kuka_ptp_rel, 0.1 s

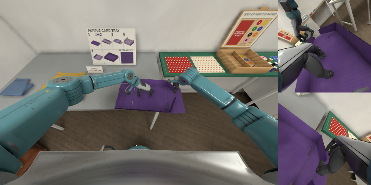R joints 44 38 -50 93 28 -76 56, 534 -251 62, -12 3 -99, 96 -23 -13, 27, tips 17 18 106, 16 75 107, 6 43 74. L joints 70 10 -93 60 99 -42 -47, 495 -39 35, 0 -1 -100, -8 100 -1, 59, tips 16 -12 125, 21 -86 125, 4 -85 125. Torso joints 355. Base. Head 0 55. Camera 124 0 600, 57 0 -82, 0 -100 0

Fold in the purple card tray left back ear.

R: PTP_REL {A1 0.38, A2 0.34, A3 0.37, A4 0.82, A5 0.51, A6 -0.92, A7 -0.14}
R: GRIP(27.1)
L: PTP_REL {A1 0.82, A2 1.00, A3 -0.35, A4 1.80, A5 -1.14, A6 0.58, A7 3.09}
L: GRIP(62.7)
